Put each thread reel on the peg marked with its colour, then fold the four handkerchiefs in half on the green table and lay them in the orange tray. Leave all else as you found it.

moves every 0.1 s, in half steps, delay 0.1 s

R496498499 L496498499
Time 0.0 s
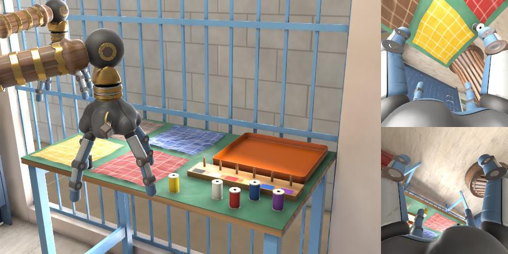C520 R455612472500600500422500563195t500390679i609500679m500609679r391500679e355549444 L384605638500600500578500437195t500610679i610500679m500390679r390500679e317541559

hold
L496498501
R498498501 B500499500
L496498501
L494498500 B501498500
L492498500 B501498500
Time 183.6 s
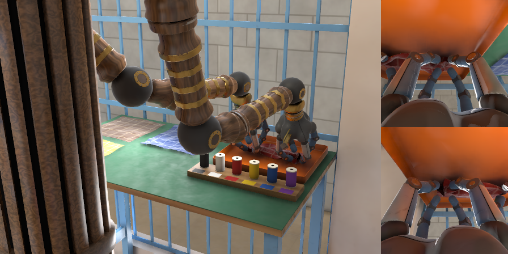C520 R591657602521591536473470591045t500468679i532500679m500532679r468500679e503599502 L553656625522591536406530482033t500526678i527500678m500473678r474500678e459576532

R498482499496500501500 L496484499495500504500t500508501i507500501m500492501r492500501
R498480499495500504500 L498478499495500504500t500507501r493500501
R498476499491500505500 L497474497493500504500t500504500i503500500e522478506
R498470499491500505500t500497500i502500500m500503500r498500500 L495472497491500505500e527474509
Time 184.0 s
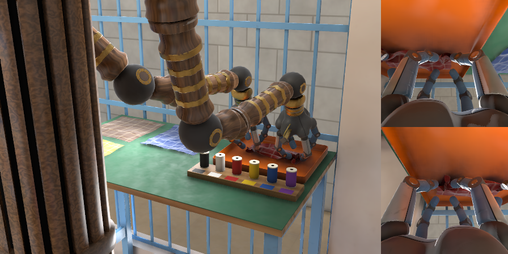C520 R591653602519593532473474593049t500466679i535500679m500534679r465500679e504598505 L553652624520593532406527481049t500535679i534500679m500466679r466500679e461574533

R496468499491500506500t500492500i508500500m500508500r492500500 L496470499491500506500t500506500i507500500m500493500r494500500e526476514
R492468500489500507500t500490500i509500500m500510500r490500500 L492468502489498507500t500510500i510500500m500490500r490500500
R488464503489500505500t500493500 L490464501489500507500i509500500
R488464501487500506500i504500500r496500500 L486464502489500507500
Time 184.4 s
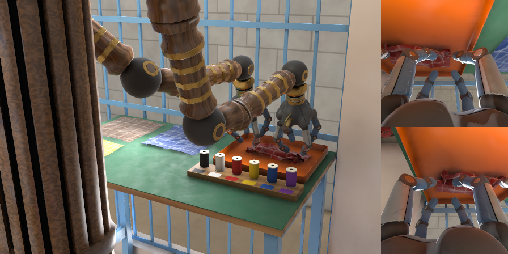C520 R590646602515596525474479594068t500456679i543500679m500543679r456500679e506595510 L552646624515596525404521479066t500543679i542500679m500458679r457500679e466570534

R485462504488500508500 L483464505488500508500
R483462505488500508500 L483462505488500508500
R481462505488500508500 L480462503488500508500
R481462505488500508500 L482462503488500508500
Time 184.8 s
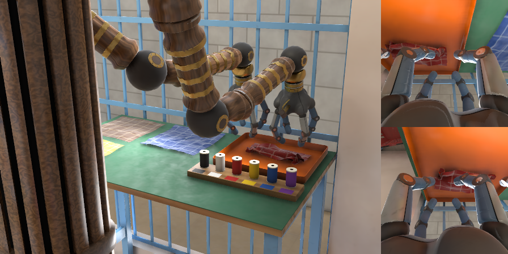C520 R586637602509598515475488596070t500455679i545500679m500545679r455500679e508592517 L548637625509598515403512477069t500545679i545500679m500456679r455500679e469565537

R485466504488500508500 L483468505488500508500
R486474502489500507500 L486472504491500506500
R490480501493500504500 L488478503493500504500
R492484502497500503500 L490486501495500504500
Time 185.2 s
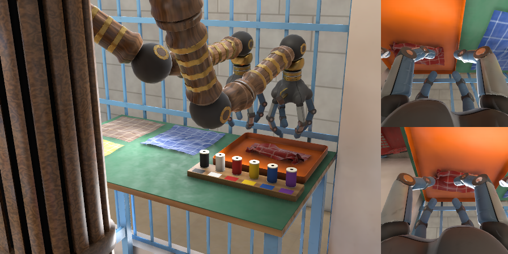C520 R583632603505599509476493597070t500455679i545500679m500545679r455500679e510589522 L546632626506599508403507477069t500545679i545500679m500456679r455500679e472562541

R494490502 L494492500
R496496499498500501500
hold
hold
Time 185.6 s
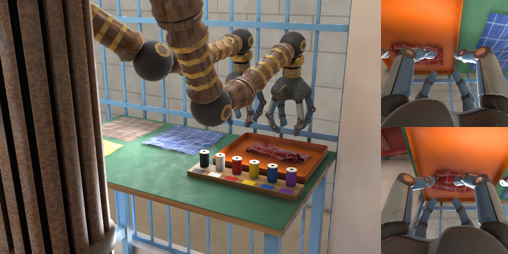C520 R583631603504600507476494597070t500455679i545500679m500545679r455500679e511588524 L545631626505600508403506477069t500545679i545500679m500456679r455500679e473561541

hold
hold
L496498499
R496498501
L496498499
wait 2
R486498502t500501500i499500500 L486498504t500499500i499500500r501500500e504494505
